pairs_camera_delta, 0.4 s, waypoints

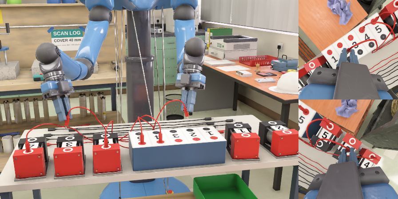R -281 58 1094, 28 96 -5, -61 14 -78, 13. L 134 31 1159, -14 98 -12, -81 -5 58, 13. Base. Camera 1399, -1 -96 -29

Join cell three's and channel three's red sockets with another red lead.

R: position x=+3 y=+34 z=-20 rotation rx=-4.4 ry=+9.5 rz=-10.0 grip=-12 | L: position x=-25 y=+35 z=-22 rotation rx=-8.0 ry=-9.1 rz=+8.6 grip=-13 | base forward=+0 left=+0 turn_left=+0.0
